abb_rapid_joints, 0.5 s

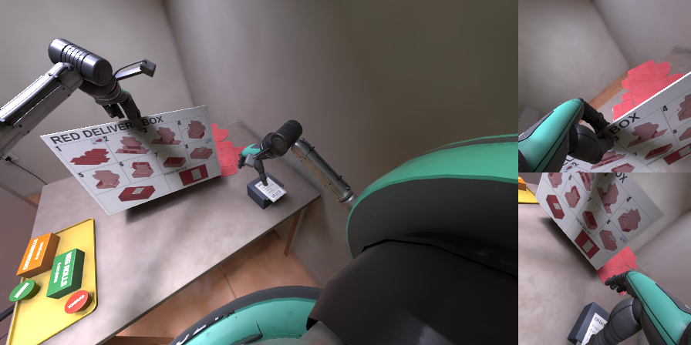R joints 5 32 -3 125 33 -84 8, 429 -232 1040, 1 0 -100, 97 26 1, 96, tips 15 -12 123, 21 106 124, 4 106 125, -13 107 122, -28 104 102. L joints 81 12 -63 62 41 -78 45, 655 32 1186, 5 0 -100, -100 -1 -5, 0, tips 15 -36 123, 24 -47 124, 6 -48 122, -10 -43 56, -22 -42 51. Torso joints 403. Base. Head -31 46. Camera 71 -43 1464, 60 -36 -72, -51 -86 0
T_ROB_R: MoveAbsJ [4.6,32.5,-3.5,125.4,33.4,-84.3,8.1], vmax, fine, tool0;
T_ROB_R: g_MoveTo 96.0;
T_ROB_R: Set_thumb [15.0,-12.0,123.1];
T_ROB_R: Set_index [21.1,105.6,124.2];
T_ROB_R: Set_middle [4.0,106.3,125.3];
T_ROB_R: Set_ring [-12.5,106.7,121.6];
T_ROB_R: Set_little [-28.1,104.3,102.2];
T_ROB_L: MoveAbsJ [80.6,11.7,-63.3,62.4,41.5,-78.1,45.0], vmax, fine, tool0;
T_ROB_L: g_MoveTo 0.0;
T_ROB_L: Set_thumb [15.2,-35.7,123.4];
T_ROB_L: Set_index [23.7,-47.5,124.2];
T_ROB_L: Set_middle [5.9,-48.0,121.8];
T_ROB_L: Set_ring [-10.0,-42.8,55.6];
T_ROB_L: Set_little [-21.9,-41.9,50.8];
Set_torso [403.0];
Set_base [0.0,0.0,0.0];
Set_head [-30.8,45.5];

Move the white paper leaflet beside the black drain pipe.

T_ROB_R: MoveAbsJ [4.6,32.5,-3.5,125.5,33.3,-84.4,8.2], vmax, fine, tool0;
T_ROB_L: MoveAbsJ [80.6,11.8,-63.3,62.7,41.5,-78.1,45.1], vmax, fine, tool0;
T_ROB_L: Set_thumb [20.2,-73.7,101.4];
T_ROB_L: Set_index [18.5,-33.1,116.7];
T_ROB_L: Set_middle [4.2,-35.5,113.9];
T_ROB_L: Set_ring [-10.1,-42.3,55.8];
T_ROB_L: Set_little [-21.5,-41.8,51.1];
Set_base [9.9,7.3,-1.6];
